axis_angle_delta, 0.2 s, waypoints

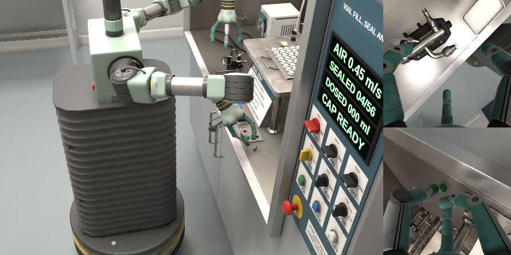R 461 -271 33, 45 -49 -74, 38 86 -33, 21, tips 0 -24 146, -6 -3 130, -21 12 147. L 533 295 146, -7 -23 -97, -28 -93 24, 121, tips 0 68 147, 59 -34 147, -59 -34 147. Base. Camera -28 -1459 1093, 18 76 -62, 98 -22 1

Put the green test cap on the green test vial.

right position: 0.7 -0.8 -1.1; rotation: -0.10 0.16 0.98 0.5; gripper: 2.5; thumb: 0.0 0.0 0.1; index: -0.4 -0.2 -0.3; middle: 0.0 -0.1 0.1
left position: 0.0 0.0 0.0; thumb: 0.0 0.0 -0.1; index: 0.0 0.1 0.0; middle: 0.0 0.0 0.0
base: 0.0 0.0 0.0
